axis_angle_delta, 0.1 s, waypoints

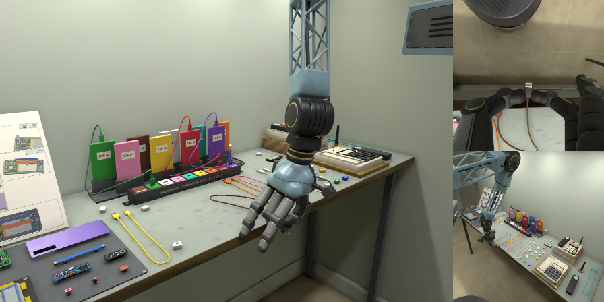R 304 388 820, 4 15 -99, -57 82 10, 7, tips 0 -17 157, 30 99 175, 0 14 161, -30 98 174. Base. Camera -398 589 1231, 95 -9 -29, -9 -100 0

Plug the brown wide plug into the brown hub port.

position: 0.1 -0.1 -0.2; rotation: -0.98 -0.05 -0.19 0.8; gripper: 0.0; thumb: 0.0 0.8 -0.5; index: 0.0 0.0 0.0; middle: 0.0 -1.2 -0.6; ring: 0.0 -0.4 0.2
base: 0.0 0.0 0.0
